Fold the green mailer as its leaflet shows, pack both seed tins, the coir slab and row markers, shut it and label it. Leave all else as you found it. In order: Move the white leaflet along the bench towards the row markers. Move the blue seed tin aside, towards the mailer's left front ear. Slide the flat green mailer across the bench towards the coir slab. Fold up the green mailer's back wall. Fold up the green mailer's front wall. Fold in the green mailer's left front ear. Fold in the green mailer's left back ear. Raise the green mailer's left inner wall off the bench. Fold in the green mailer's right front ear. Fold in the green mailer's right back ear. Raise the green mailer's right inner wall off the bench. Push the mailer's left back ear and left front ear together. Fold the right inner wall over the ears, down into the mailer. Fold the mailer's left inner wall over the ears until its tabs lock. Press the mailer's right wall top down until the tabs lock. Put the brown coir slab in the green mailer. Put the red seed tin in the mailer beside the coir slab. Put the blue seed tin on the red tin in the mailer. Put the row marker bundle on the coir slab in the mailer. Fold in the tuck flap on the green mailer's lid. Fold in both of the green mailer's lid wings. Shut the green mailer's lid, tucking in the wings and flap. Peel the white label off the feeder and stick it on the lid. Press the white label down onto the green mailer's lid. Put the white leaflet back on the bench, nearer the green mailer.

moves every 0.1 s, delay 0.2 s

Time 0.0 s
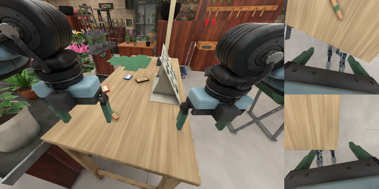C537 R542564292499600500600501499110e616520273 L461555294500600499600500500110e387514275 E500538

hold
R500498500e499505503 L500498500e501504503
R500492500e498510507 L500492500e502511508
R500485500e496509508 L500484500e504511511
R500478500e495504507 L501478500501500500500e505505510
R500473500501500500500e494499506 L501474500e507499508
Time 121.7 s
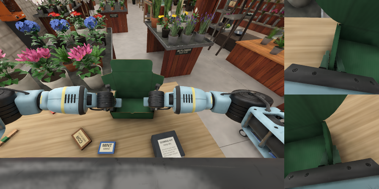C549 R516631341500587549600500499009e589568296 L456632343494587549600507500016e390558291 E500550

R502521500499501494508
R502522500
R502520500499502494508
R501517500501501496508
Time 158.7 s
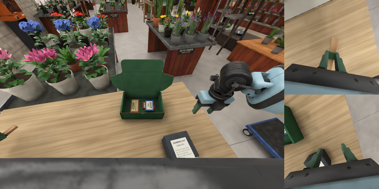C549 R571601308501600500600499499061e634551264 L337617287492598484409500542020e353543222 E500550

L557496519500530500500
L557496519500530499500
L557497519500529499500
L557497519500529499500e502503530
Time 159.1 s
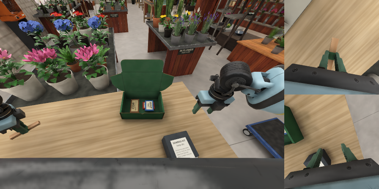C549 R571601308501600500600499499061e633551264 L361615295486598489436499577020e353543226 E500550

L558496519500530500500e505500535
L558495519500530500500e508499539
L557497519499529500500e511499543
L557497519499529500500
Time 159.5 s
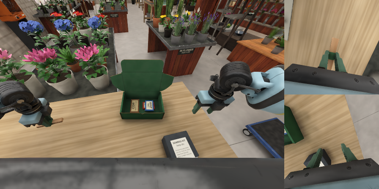C549 R571601308501600500600499499061e633551264 L386613303482598497477499597020e354544239 E500550

L558496519500529499500
L559496519500530499500
L558496519500530500500
L558497519500530500500
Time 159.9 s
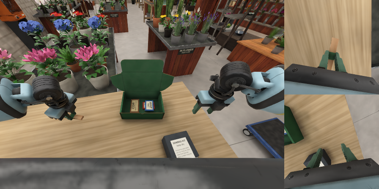C549 R571601308501600500600499499061e633551264 L412612311482598504522500598020e361544259 E500550

L558496520500529500500e534497543
L558496520500529500500e536496540
L558496519501530499500e539497536
L559497518500530499500
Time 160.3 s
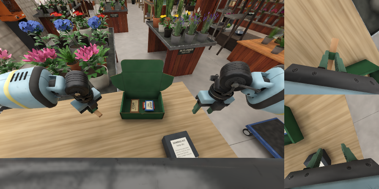C549 R571601308501600500600499499061e633551264 L438610320485598511563501578020e375544279 E500550

L559496519500529500500
L559496519500529500500
L557496518501529500500
L554498517501527500500
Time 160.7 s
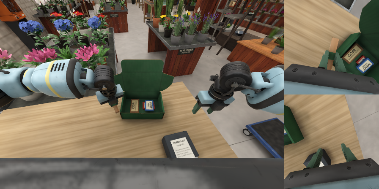C549 R571601308501600500600499499061e633551264 L465609328492598516591501542020e394543295 E500550

L543505515500522499500
L530514513500516499500
L516529512501509500500
L505540510
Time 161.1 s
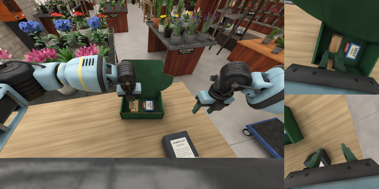C549 R571601308501600500600499499061e633551264 L486610335499599517600500505020e412544303 E500550

L500539507
L498531506
L499522503e503508499
L499515501
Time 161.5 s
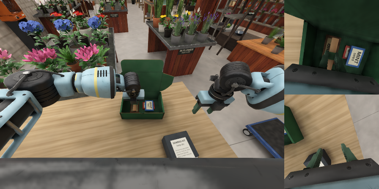C549 R571601308501600500600499499061e633551264 L489625339499598518600500500020e418553303 E500550

L499507500
hold
L500501499
hold
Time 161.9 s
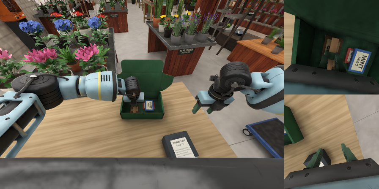C549 R571602308501600500600499499061e633551264 L489631339500598518600500501020e419556303 E500550

R500499503500500501483 L500501500500500500510
R496496516500500507500
R491493530500500513465 L500498500
R488491541500500518500 L500485500
R486489547501500521477 L500470501
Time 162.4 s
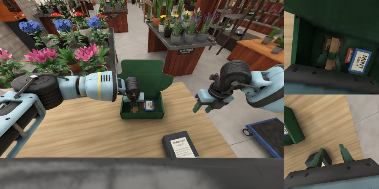C549 R570601311496600500600504499044e633552265 L489631339500598518600500501030e419556303 E500550

R485488550501500522500 L500454501
R486487551501500522492 L500443500499500499492
R486486551501500522500 L497440502498500497500
R486487549501500522500 L495440504497500495489
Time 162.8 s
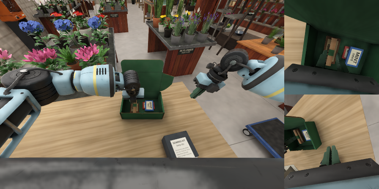C549 R564596331467594500594533499004e629554270 L489619339500598518600500501030e418549304 E500550

R488489541501500518500 L496439506496501493500
R491491530501500513500 L500439507495501492495
R495495516501500507500 L505440510494501491500
L509440514494501491495
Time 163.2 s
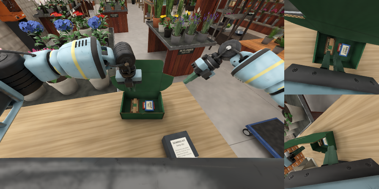C549 R559591352440580501580560499000e619558280 L488591341507599514600493500012e412537302 E500550

R500500501500500501500 L512444522495500491500
L514451529495500491500
L512462530496501492500
L510472526497501494500
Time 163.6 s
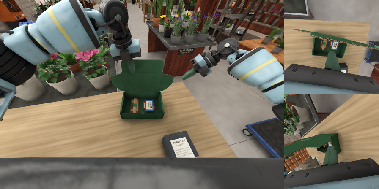C549 R558589356435576501576565500000e616559283 L491565347521598505598479500000e416528303 E500550

L506486515499500496500
L502496505
L499500501
hold
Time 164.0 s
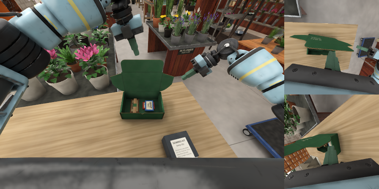C549 R558590356434575501575566500000e616559283 L495552357531595500595469500000e428524304 E500550

R499500500 L500502500
R490501501500501498500 L498510500499500500500
R481502502 L497517501
R484501502499500498500 L497517502499499500500
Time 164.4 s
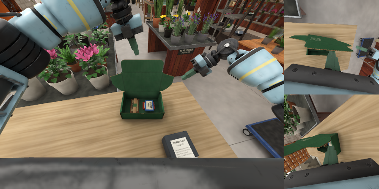C549 R558589356434575501575566500000e616559283 L495553358531595500595469500000e428524304 E500550

L499512499
R500499500500500500500 L501506492
L501503486
L501505480e483501497
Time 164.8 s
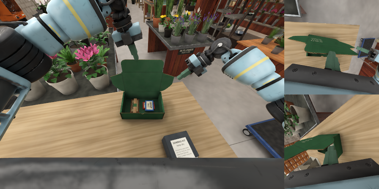C549 R552590357437577501577563499000e614558285 L495559358531595499595469501000e426527304 E500550

L501508477e482501497
L501514473
L501522471
R501501501 L501534474
